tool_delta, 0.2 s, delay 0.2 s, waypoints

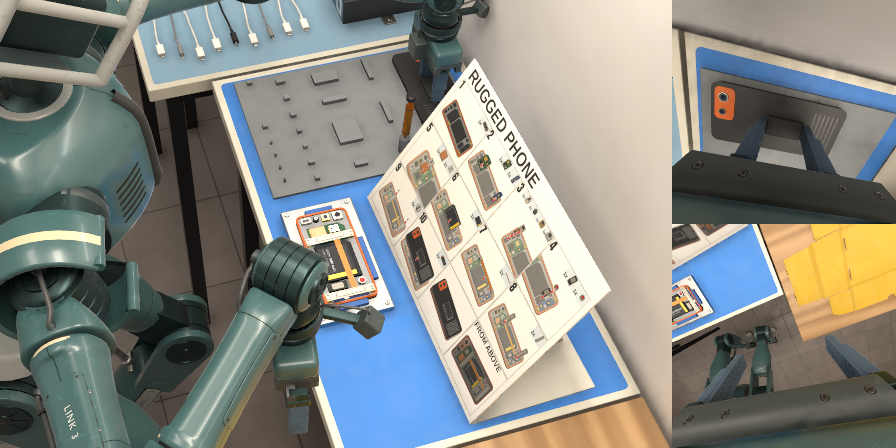R -24 1106 624, 0 100 0, 14 0 -99, 110. L 196 1332 1327, 0 100 0, 30 0 -96, 47. Base. Camera 1360, 2 79 61, 100 -2 0

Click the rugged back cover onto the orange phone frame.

R500500501 L479500476500501500492 B500500500
